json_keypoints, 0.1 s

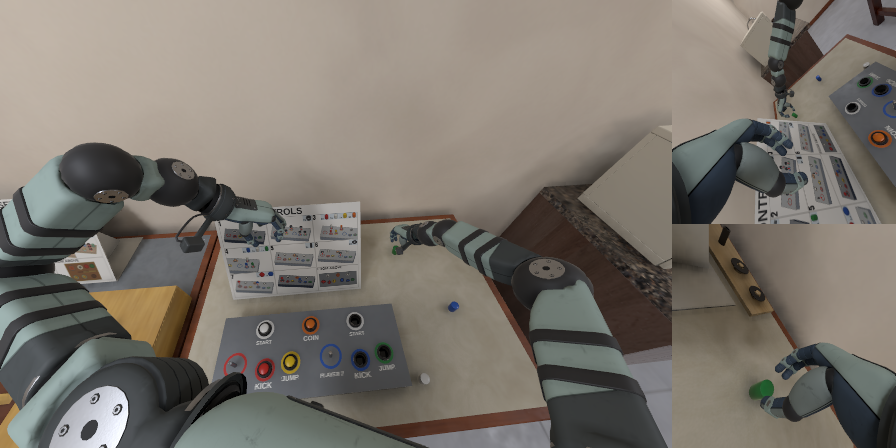R 646 -60 854, 0 0 -100, 84 54 0, 34, tips 12 16 104, 20 62 105, 5 63 105, -8 34 55. L 368 247 1131, 0 0 -100, -64 77 0, 34, tips 13 -16 105, 20 -62 106, 5 -62 106, -8 -34 55. Base. Head 16 49. Camera 130 23 1518, 63 18 -76, 28 -96 0
{"right": {"points": [645.8, -59.6, 974.2, 623.1, -74.2, 854.2, 668.4, -44.9, 854.2], "thumb": [12.3, 16.1, 104.4], "index": [20.0, 62.1, 105.4], "middle": [4.8, 63.1, 105.0], "ring": [-8.3, 33.7, 55.4]}, "left": {"points": [367.6, 247.4, 1250.8, 350.4, 268.0, 1130.8, 385.0, 226.8, 1130.8], "thumb": [12.6, -15.9, 104.5], "index": [20.0, -62.3, 105.7], "middle": [5.2, -62.4, 105.6], "ring": [-8.1, -34.0, 55.1]}, "base": [0.0, 0.0, 0.000], "head": [0.280, 0.858]}

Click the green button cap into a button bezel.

{"right": {"points": [646.1, -59.7, 973.1, 623.3, -74.1, 853.1, 668.3, -45.3, 853.0], "thumb": [12.2, 16.2, 104.4], "index": [20.0, 61.9, 105.3], "ring": [-8.2, 33.8, 54.8]}, "left": {"points": [368.1, 247.1, 1251.4, 350.9, 267.9, 1131.4, 385.4, 226.7, 1131.4], "thumb": [12.7, -15.5, 104.5], "index": [20.0, -62.8, 106.1], "middle": [5.3, -62.8, 105.9], "ring": [-8.1, -34.3, 55.2]}, "base": [0.2, 0.1, -0.001], "head": [0.277, 0.858]}
